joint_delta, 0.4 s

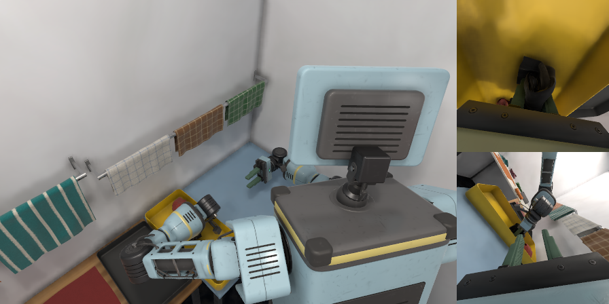R joints 69 -11 -29 35 105 -98 8, 472 120 171, -54 84 0, 21 14 97, 36. L joints 54 65 -65 121 -142 91 88, 377 391 30, 16 36 -92, -55 81 22, 23. Torso joints 464. Base. Camera -264 391 1099, 70 -17 -70, -21 -98 2

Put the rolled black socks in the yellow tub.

L529445470463483625470499 B500500500
